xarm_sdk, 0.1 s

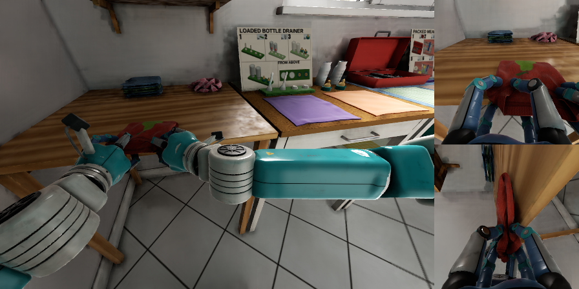R 470 57 783, 78 58 -23, -55 47 -68, 9, tips 0 -11 124, 11 0 125, 0 11 124, -11 0 125. L 478 151 786, 98 0 -19, 14 -71 69, 21, tips 0 17 123, 19 0 124, 0 -18 124, -19 0 124. Base. Head -11 37. Camera 162 -17 996, 78 -16 -60, -20 -98 0
right.set_servo_cartesian([469.5, 57.1, 783.1, -108.4, 43.9, -66.2])
right.set_gripper_position(58)
right.move_thumb(0.0, -11.4, 124.4)
right.move_index(11.0, 0.0, 125.0)
right.move_middle(0.0, 10.6, 124.4)
right.move_ring(-11.0, 0.0, 124.8)
left.set_servo_cartesian([478.0, 150.6, 785.6, 105.7, -44.2, 78.8])
left.set_gripper_position(144)
left.move_thumb(0.0, 16.7, 123.3)
left.move_index(18.8, 0.0, 123.5)
left.move_middle(0.0, -18.0, 123.9)
left.move_ring(-19.1, 0.0, 123.6)
base.move(0.0, 0.0, 0.0)
head.move(-11.4, 37.2)

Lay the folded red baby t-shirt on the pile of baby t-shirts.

right.set_gripper_position(0)
right.move_thumb(0.0, 6.4, 113.8)
right.move_index(-14.8, 0.0, 108.6)
right.move_middle(0.0, -12.9, 109.8)
right.move_ring(14.1, 0.0, 108.8)
left.set_servo_cartesian([477.7, 150.8, 785.7, 105.7, -44.2, 78.8])
left.set_gripper_position(70)
left.move_thumb(0.0, 11.7, 122.8)
left.move_index(12.7, 0.0, 123.0)
left.move_middle(0.0, -11.0, 123.4)
left.move_ring(-13.0, 0.0, 123.2)
